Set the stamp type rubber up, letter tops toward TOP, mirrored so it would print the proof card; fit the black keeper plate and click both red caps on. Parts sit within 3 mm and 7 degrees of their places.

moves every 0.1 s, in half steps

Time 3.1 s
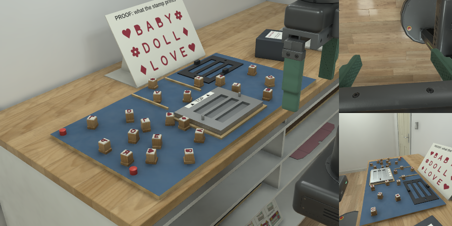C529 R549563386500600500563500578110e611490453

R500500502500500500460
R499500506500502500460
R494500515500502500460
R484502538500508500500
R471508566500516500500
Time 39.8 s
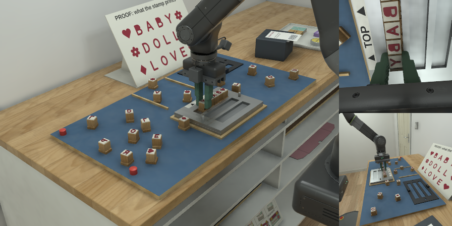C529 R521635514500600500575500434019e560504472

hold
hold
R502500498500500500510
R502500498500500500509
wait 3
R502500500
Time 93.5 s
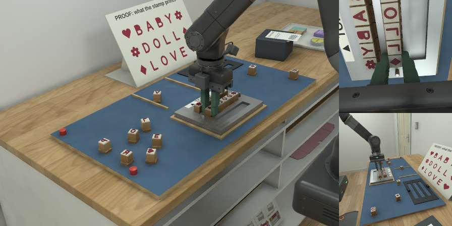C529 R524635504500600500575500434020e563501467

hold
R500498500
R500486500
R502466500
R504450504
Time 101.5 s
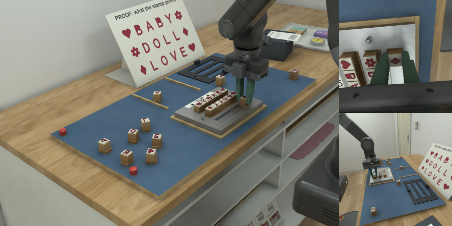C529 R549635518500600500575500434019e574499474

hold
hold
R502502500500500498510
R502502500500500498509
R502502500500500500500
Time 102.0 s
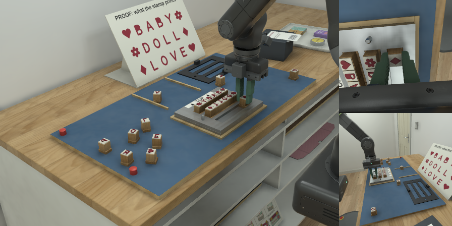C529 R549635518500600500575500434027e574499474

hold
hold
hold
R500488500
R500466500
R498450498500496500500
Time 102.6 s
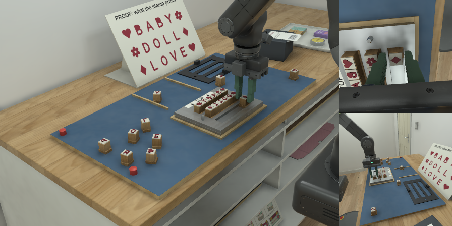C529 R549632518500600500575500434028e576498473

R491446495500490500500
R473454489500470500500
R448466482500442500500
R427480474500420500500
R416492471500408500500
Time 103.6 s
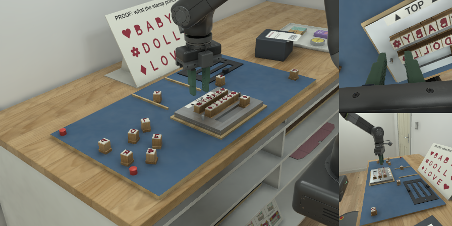C529 R515622507501600500583499555028e566499464

R410500470498402502500
R412502470500400500500
R412506470500400500500
R414510471498404502500
R420512473498412502500
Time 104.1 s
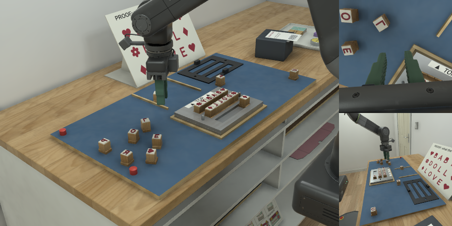C529 R490623499501600500507500600028e552506462

R439508479500432502500
R464504486500458502500
R485500494500480500500
hold
hold
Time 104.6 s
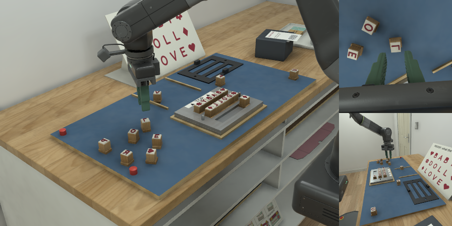C529 R481625495501600500471500596028e546509461

R502498502500500502500
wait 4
R504498500
hold
R504498500
hold
hold
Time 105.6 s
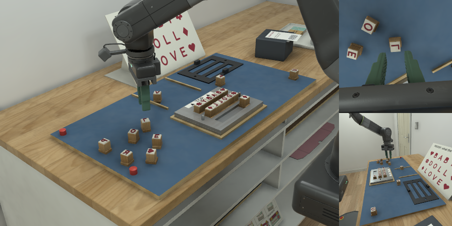C529 R481625495500600500471500596028e546509461

R502520500
R502540500
R502552500
R504548500
R504538500
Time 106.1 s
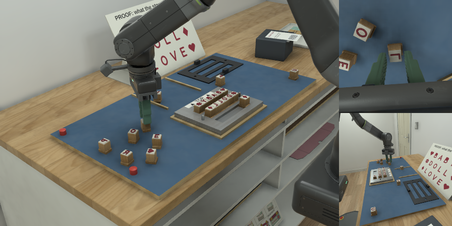C529 R481635495500600500471500596028e541513463

R502524500
R502512500
hold
hold
hold
R502498500500500500472
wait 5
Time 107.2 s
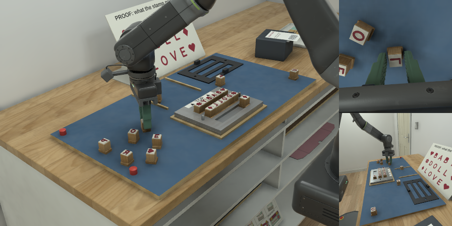C529 R481638495500600500471500596028e539515463

hold
hold
hold
hold
R502484500
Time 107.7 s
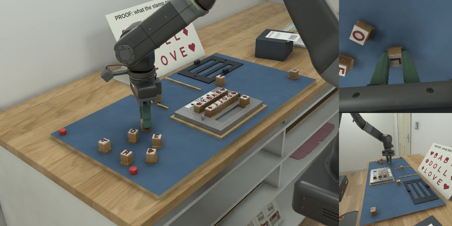C529 R481638495500600500471500596019e539515463

R502460500
R506440501500504500500
R512432503500512500500
R529440507500530500500
R552458514500558500500
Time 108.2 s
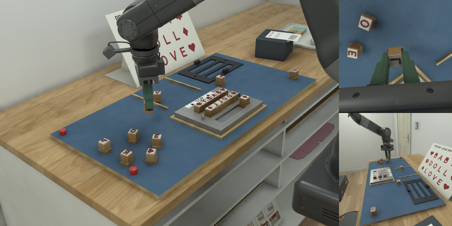C529 R485623496500600500488500599019e548508461

R571476520500580500500
R581488521500592500500
R585496523500596500500
R587498524500598500500
R589500524500600500500
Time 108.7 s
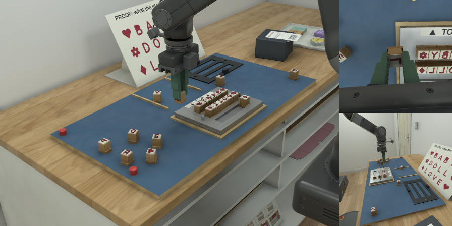C529 R507621503500600500568500574019e561501463

R589498522500600498500
R587498522500598498500
R585500523500598500500
R587504522500600500500
R587508522500600498500
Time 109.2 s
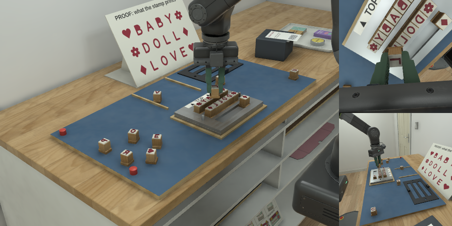C529 R530622509500600499600500490019e574496464

R583510523502596498500
R577510522502588500500
R560508515502568500500
R537504510500542500500
R517502504500520498500
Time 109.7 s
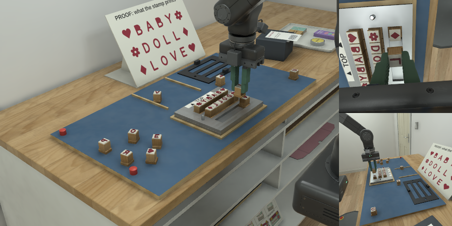C529 R545624513500600500577500436019e580495465

hold
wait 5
R500500498
hold
hold
hold
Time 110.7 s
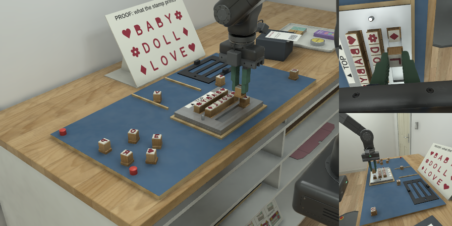C529 R545625513501600500575499434019e580495466

R502510500
R502522500
R500530500
R500530500
R502528500
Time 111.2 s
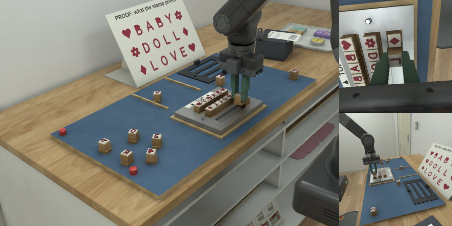C529 R545630513501600500575499434019e576497469

R504524502500500502500
R504522502
R502516500
R500508498
R502502498
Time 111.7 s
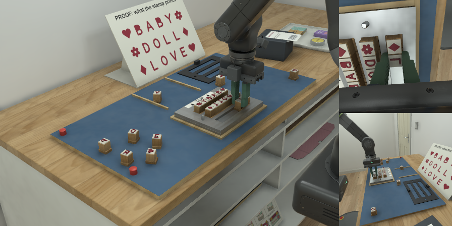C529 R546635514500600500575500434019e572498472

hold
hold
R502500500500500500510
R502500500500500500509
hold
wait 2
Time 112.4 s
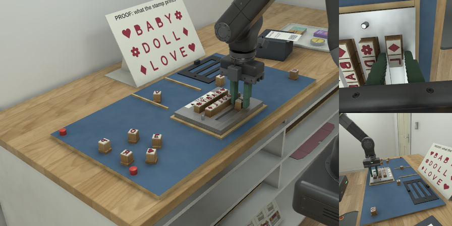C529 R546635514500600500575500434028e573498472

hold
R500496498
R500478498
R500458498
R494446497500494500500
R481448490500484500500
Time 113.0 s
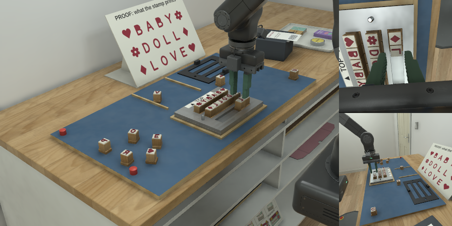C529 R544627513500600500577500436028e578496468

R451460477500462500500
R422472464500438500500
R402486455500422500500
R394496451500414500500
R390500450500412500500
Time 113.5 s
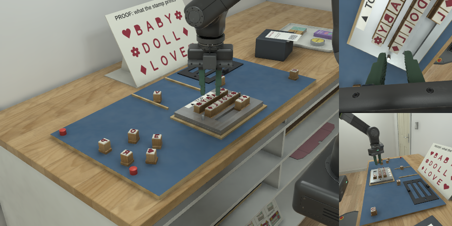C529 R521622503500600500600500495028e573496462

R388500450500412500500
R390500450498412500500
R390502450498410502500
R390506450498410502500
R392510450500412502500
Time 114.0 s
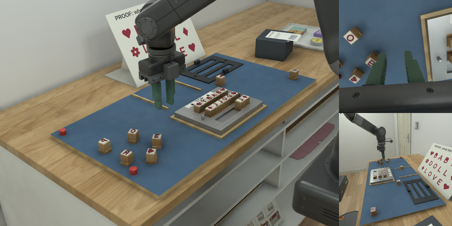C529 R491623490500600500571500570028e556503458

R398512453500420500500
R413510459498430500500
R441506474498450502500
R470502485500472502500
R489500495
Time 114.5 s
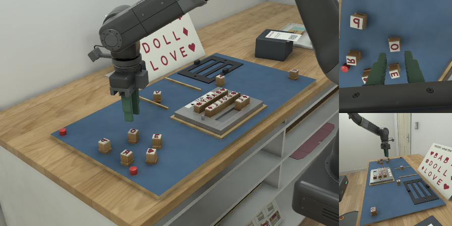C529 R474625482500600500532500595028e543510455

hold
hold
hold
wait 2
R504496500
R504496502
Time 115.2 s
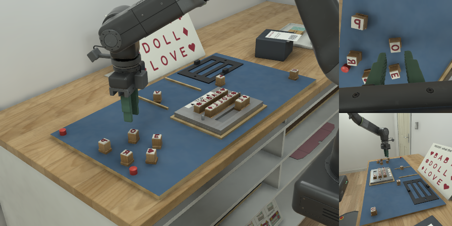C529 R474625482500600500532500595028e543510455

hold
hold
hold
R504520500500498500500
R504540500
R502552500
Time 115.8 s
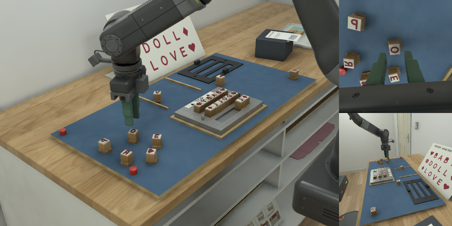C529 R474629482500600500531500595028e541512455

R502548500
R502538500
R504524500
R502512500
hold
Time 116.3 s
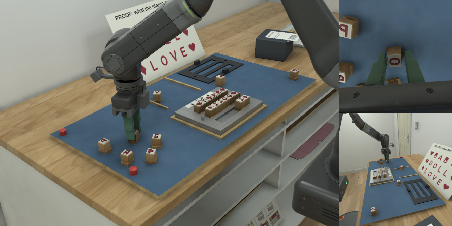C529 R474638482500600500531500595028e536516456

hold
hold
R504498500500500500472
hold
hold
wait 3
